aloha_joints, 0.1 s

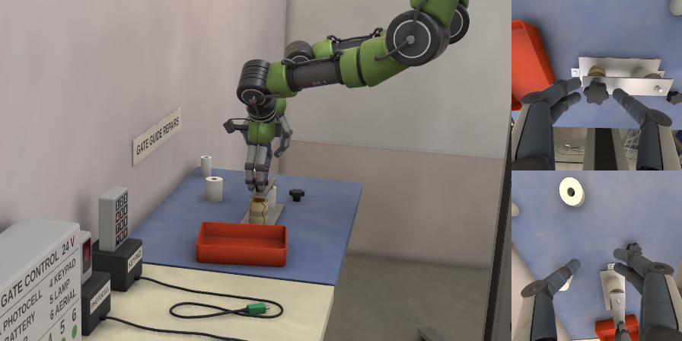R joints -9 -3 81 -13 -40 -160, 494 -172 115, 0 0 -100, -100 7 0, 48, tips 0 -33 146, 12 32 147, -12 32 146. L joints -13 6 70 41 -73 88, 464 60 104, 0 1 -100, -7 -100 -1, 45, tips 0 32 146, 12 -30 147, -12 -30 146. Torso joints 839. Base. Camera 161 1812 633, 17 -95 -27, -98 -19 4
[-0.235, 0.102, 1.213, 0.717, -1.267, 1.528, 0.36, 0.000, 0.032, 0.146, 0.012, -0.030, 0.147, -0.012, -0.030, 0.146, -0.157, -0.051, 1.421, -0.228, -0.696, -2.793, 0.38, 0.000, -0.033, 0.146, 0.012, 0.032, 0.147, -0.012, 0.032, 0.146, 0.839, 0.000, 0.000, 0.000]

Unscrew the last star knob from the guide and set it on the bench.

[-0.248, 0.240, 1.031, 0.612, -1.617, 1.032, 0.36, 0.000, 0.032, 0.145, 0.012, -0.031, 0.147, -0.012, -0.031, 0.146, -0.157, -0.052, 1.422, -0.228, -0.697, -2.793, 0.38, 0.000, -0.033, 0.146, 0.012, 0.032, 0.147, -0.012, 0.032, 0.146, 0.839, 0.000, 0.000, 0.000]
